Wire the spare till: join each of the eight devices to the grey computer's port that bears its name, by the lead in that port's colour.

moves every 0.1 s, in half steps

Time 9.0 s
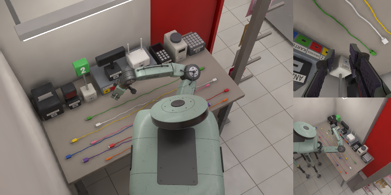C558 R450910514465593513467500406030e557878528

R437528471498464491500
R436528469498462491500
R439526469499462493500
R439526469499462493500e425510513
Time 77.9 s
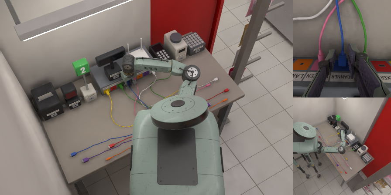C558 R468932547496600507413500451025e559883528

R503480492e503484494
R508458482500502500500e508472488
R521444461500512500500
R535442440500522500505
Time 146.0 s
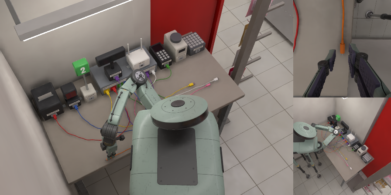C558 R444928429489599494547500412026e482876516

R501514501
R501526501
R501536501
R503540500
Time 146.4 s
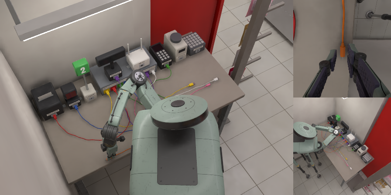C558 R444933429489599494547500412022e482878517

R503536500
R501528501499500499477
R500516500
R499506499500500500500
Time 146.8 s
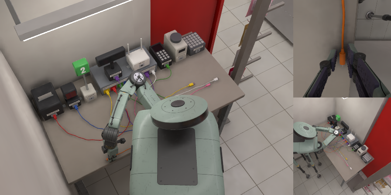C558 R444939429490599494547499412018e481881518

R499500499
hold
hold
R500496500
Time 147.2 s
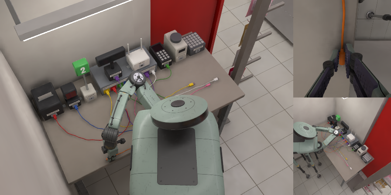C558 R444939429489599494547500412011e481881518

R500476500
R498454504500502500500e511476498
R489440524500510500500
R481440545500522500500
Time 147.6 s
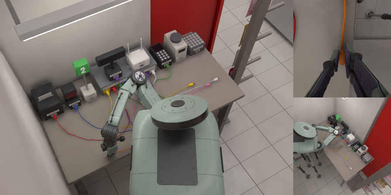C558 R443931431489599494545500411011e484877518

R472456564500532500500
R467476577500538500500
R464488582501538499500
R464490582501540499500e543490517
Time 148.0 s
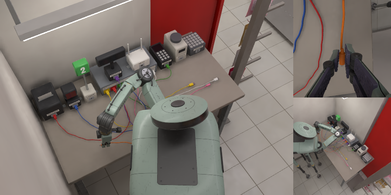C558 R437925445489599497522499402011e493876522

R466488581501540501500
R467488579501540501500
R464490582501540501500
R464490582500540500500
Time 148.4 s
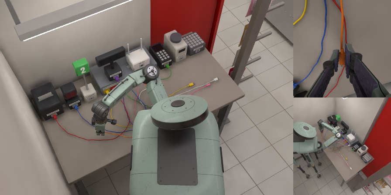C558 R430922462488599500493499400011e500875525

R469490578500540500500e523490504
R472494578503540500500e521486502
R473496577503540500500e515498505
R477500573501538501500e505526512
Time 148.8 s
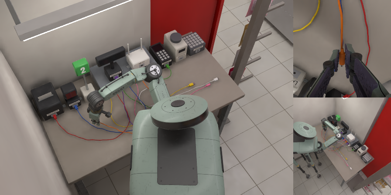C558 R423921478489599504465500406011e504874526

R482506574500540500500e504528513
R486510570500540500500
R490514566501540501500
R495520565501540501500
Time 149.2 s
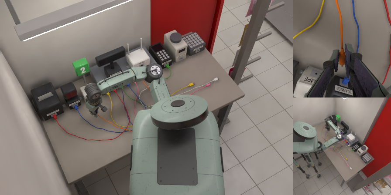C558 R420923493490599507440500420011e506878528

R499522564500538500500
R498524562501538499500
R492530562501536499500e508504503
R485534557501532501500e501506501
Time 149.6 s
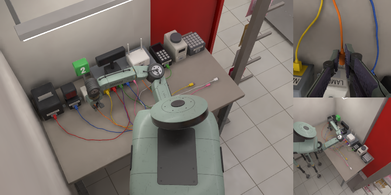C558 R419928506493599509420500439011e508880530

R482532552501526501500e496508501
R483528543500522500500
R489518526500512500500
hold
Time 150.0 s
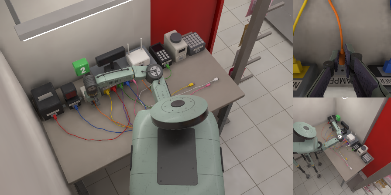C558 R416934515495599510412500452011e507882530

R500500500501500501500
hold
R499500501
R494498508
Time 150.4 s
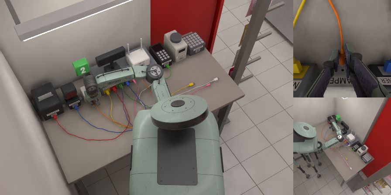C558 R416934515494599511412500452011e507882530

R488498517
R486498521
R486500521
R488500522
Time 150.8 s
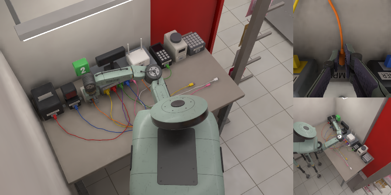C558 R414934518495599510412500452011e505883530

R485500528
R488500525
R491500517
R497500506
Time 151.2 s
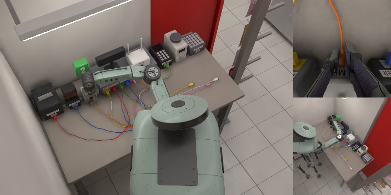C558 R413934520496600509412501452011e504883530

R502500496
R503498494
hold
hold
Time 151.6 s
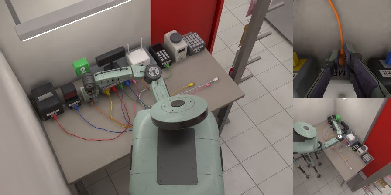C558 R413934520494599511412500452011e505883530

R502498496500500500511
hold
hold
hold
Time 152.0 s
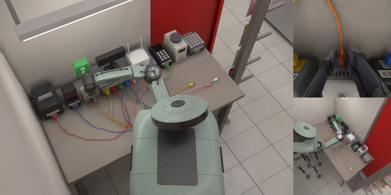C558 R413933519494599511412500452022e505883530

hold
hold
R503490497
R505470490e503480494
R514452474e507466490
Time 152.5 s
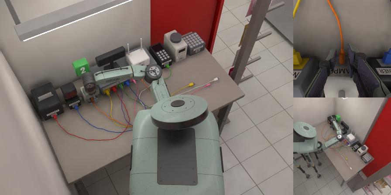C558 R414930518494599511412500452022e505881529

R526442451
R543446441500500500506
R565452437
R584464452
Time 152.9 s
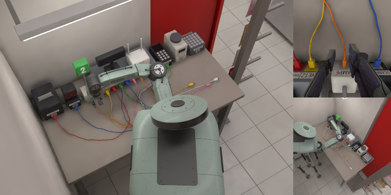C558 R425919506493599511412500452028e511875528

R602472471e585480506
R607478489500500500500
R611478496
R610480501501500499500
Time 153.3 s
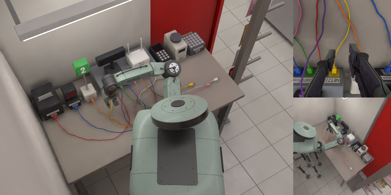C558 R446914503492599512412499452028e530872530

R610482504
R610484513e608516490
R608488523500500500500
R603492535e610530480
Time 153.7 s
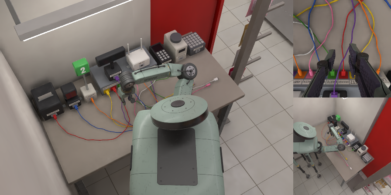C558 R469911506492599513412499452028e552876528

R599498551501500499500e615514462
R591504563e617500446
R585508571501502499500e606504443
R579510579e587518452
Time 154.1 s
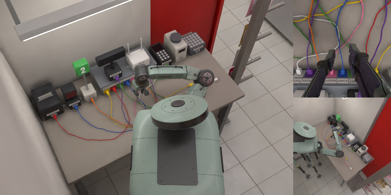C558 R487912520492599514412500452028e576878519

R575514584503500500500e576514449
R572514586e564516454
R569512583503500500500e551522464
R569514586e545504458
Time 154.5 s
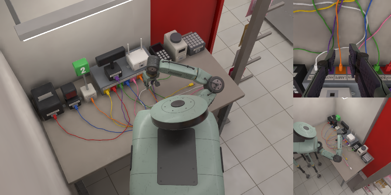C558 R502915537491599515412499452028e590883510

R569514586503500500500e540502460
R562516584e526516478
R548522584503502500500e513530499
R525530580e497524514
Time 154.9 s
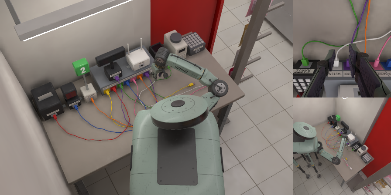C558 R514919555491598516412499453028e595886505

R500534574e483520526
R483534562e478514529
R477530549e475510529
R482520530
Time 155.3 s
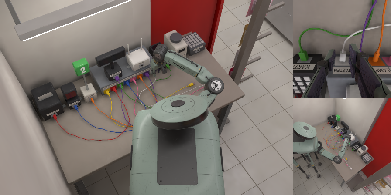C558 R511925567491598516412500453028e591889511

R490508515
hold
hold
hold
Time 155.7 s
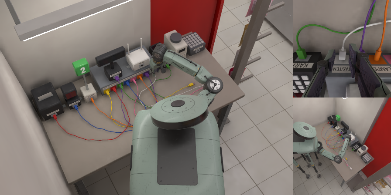C558 R510926568491598516412500453028e590889512

R495514510
R491530517
R491540517
R495534510
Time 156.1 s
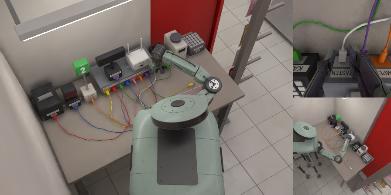C558 R509931570491598516412500453028e589892514

R498522504
hold
hold
R500498500501500501471
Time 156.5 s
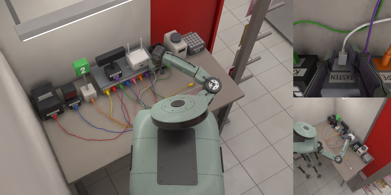C558 R509933571491598516412500453028e589894514

hold
hold
hold
hold
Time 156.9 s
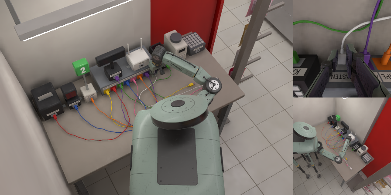C558 R509933571491598517412500453016e589894514

hold
hold
hold
hold
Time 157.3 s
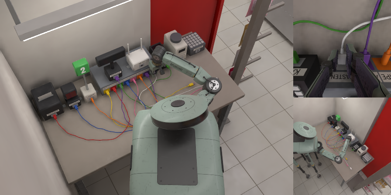C558 R509933571491598517412500453016e589894514

hold
R505500493
R508500485
R512500478e512492486
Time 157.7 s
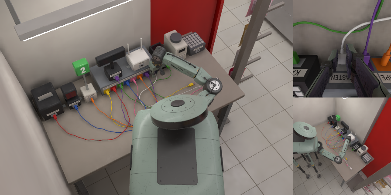C558 R509933570490598518412500453015e590894513

R512500475e512492486
R508500485499500499500
hold
hold
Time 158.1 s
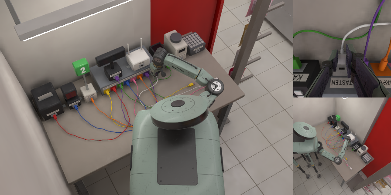C558 R511933567491598517412500453015e592893511

hold
R495500510500498500500
R491500519500496500500
R489500524
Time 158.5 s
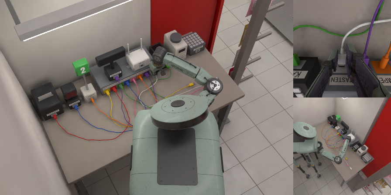C558 R510933569491598517413500451015e591893512

R488500522
R486502524
R486502526
R489502521
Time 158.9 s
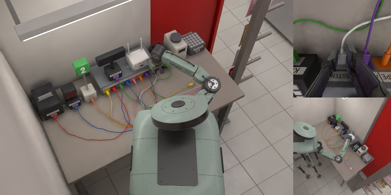C558 R509933571492599515413500451016e588893515

R491502519
R497502508
R501502499
R503502497
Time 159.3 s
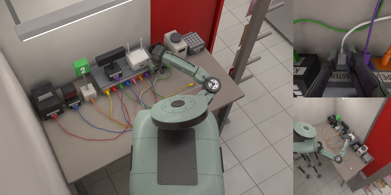C558 R509933571491598516413500451015e588893514

hold
hold
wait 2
R503500497
hold
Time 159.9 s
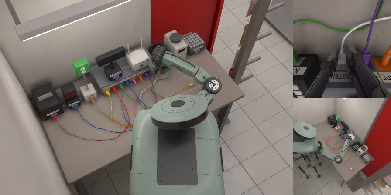C558 R509933571490598517413500451015e589894514

hold
R503500497499500499510
hold
hold
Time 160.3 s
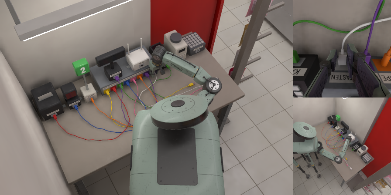C558 R509933571491598517413500451024e589894514

hold
hold
hold
R502490496
R505472490
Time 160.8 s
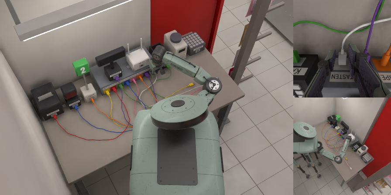C558 R510932570491598517413500451026e589894514

R514452474500504500500e511470482
R523442454500514500500e524464467
R536448442500524500505e533466456
R539464442500532500500e536474453
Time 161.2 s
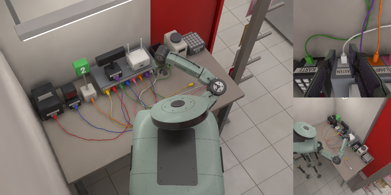C558 R515921561493598518408500462030e594887508

R541480453500536500500e533480456
R542490466499538501500e527482459
R545498480499538501500e523490465
R543502490497538500500e518494472
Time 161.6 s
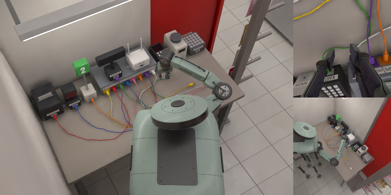C558 R524920554497598519401500488031e600884499

R543504496499538499500e515492475
R541504497500538500500e514488474
R543504496500538500500
R541506495500536500500
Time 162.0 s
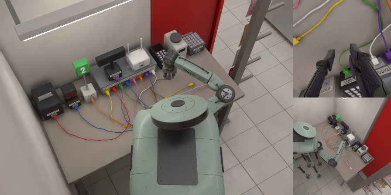C558 R533920554503598519401500515031e603882493

R543506496500538500500
R541504497500538500500
R541504497499538499500
R541504495499536499500e508486473
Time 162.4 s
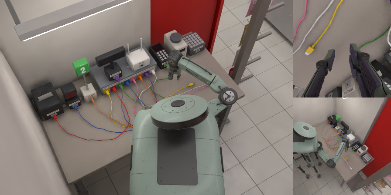C558 R541922553508598517409500542031e606881488

R541504495500536500500
R541504495500536500500
R540506496500536500500
R540508496500536500500
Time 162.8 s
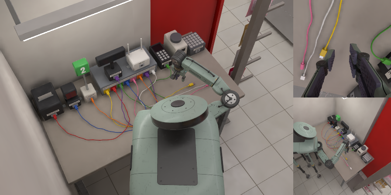C558 R550923552512598515423500564031e607879483

R535508497500532500500
R534510496500530500500
R531512496500528500500e503492483
R531512496500528500500
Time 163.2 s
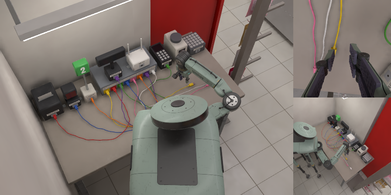C558 R557925551515598512438500579031e609879479

R530512497501528499500
R528512498499526499500
R527512497499524499500
R524510497500522500500
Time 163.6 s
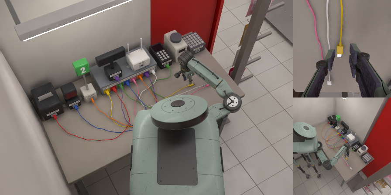C558 R563927551517598509454500589031e610878477

R517508498500516500500
R510504499500508500500
hold
hold
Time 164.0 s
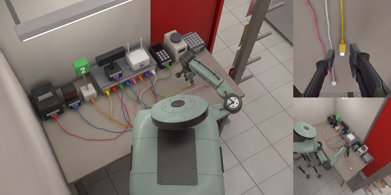C558 R564928550517598508459500591031e610879476

hold
hold
R499500501
R497500503
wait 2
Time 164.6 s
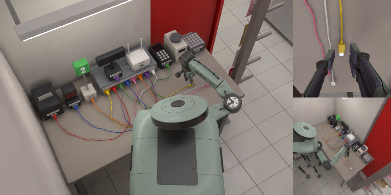C558 R564928551517598508459500591031e610879476

hold
R501512499500500500496
R501526499
R501538499
R500540500e504510499
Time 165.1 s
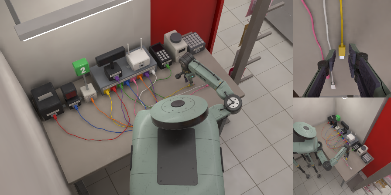C558 R564933550517598508459500591027e611881476

R500536500e503508500
R500526500500502500473
R500514500
R500506500
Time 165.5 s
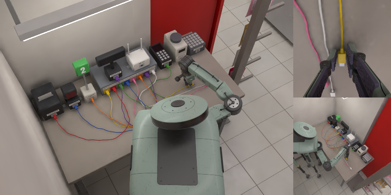C558 R564938550517598508459500591017e611883477

hold
hold
hold
R501498499
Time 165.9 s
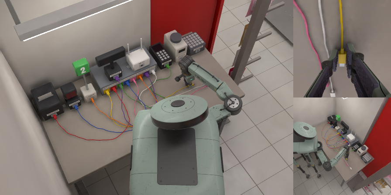C558 R564938550517598508459500591016e611883477

R500480500
R499456501500498500500
R491436505500490500500
R483430511500480500500
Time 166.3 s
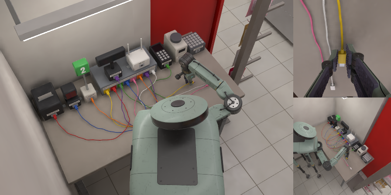C558 R564930551517598508457500590015e611880477

R473444515500470500500e487478515
R468464516500464500500
R464474517501462499500
R464476517500462500500
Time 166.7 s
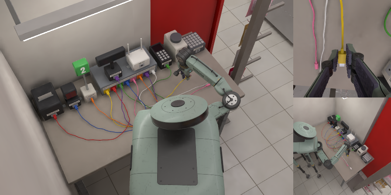C558 R557921554515598512437500577015e608877480

R465476518500462500500
R465476518500462500500
R464476517500462500500e488496522
R464476517500462500500e486494521
